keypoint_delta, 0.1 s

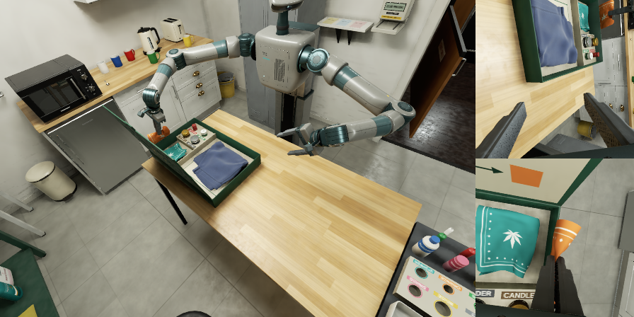R -567 829 1013, -23 97 7, -71 -22 66, 3. L 140 730 732, -59 61 52, -46 -79 41, 90. Base. Camera 978, -8 74 67, 99 11 0

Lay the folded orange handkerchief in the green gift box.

R515506485492498513498498506 L500500500 B500500500
